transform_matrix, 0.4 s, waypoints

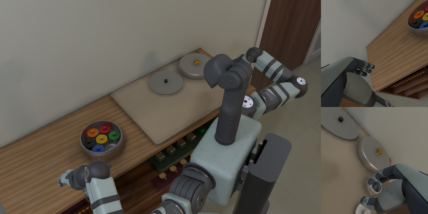R 272 -560 105, 0 0 -100, 84 -54 0, 26, tips 12 20 104, 20 59 106, 5 59 105, -8 34 55. L 421 349 241, -1 0 -100, -100 6 1, 81, tips 13 10 103, 18 -89 104, 3 -89 105, -11 -90 102. Base. Camera -144 723 1310, 36 -58 -73, -85 -53 0
right matrix: 0.538 0.843 0.004 0.272 0.843 -0.538 0.002 -0.560 0.004 0.002 -1.000 0.105; gripper: 0.026; thumb: 0.012 0.020 0.104; index: 0.020 0.059 0.106; middle: 0.005 0.059 0.105; ring: -0.008 0.034 0.055
left matrix: -0.062 -0.998 -0.007 0.421 -0.998 0.062 0.003 0.349 -0.003 0.007 -1.000 0.241; gripper: 0.081; thumb: 0.013 0.010 0.103; index: 0.018 -0.089 0.104; middle: 0.003 -0.089 0.105; ring: -0.011 -0.090 0.102
base: 0.000 0.000 0.000

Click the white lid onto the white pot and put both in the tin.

right matrix: 0.687 0.726 0.002 0.239 0.726 -0.687 -0.006 -0.613 -0.003 0.005 -1.000 0.063; thumb: 0.013 0.020 0.104
left matrix: -0.062 -0.998 -0.007 0.421 -0.998 0.062 0.003 0.349 -0.002 0.007 -1.000 0.241
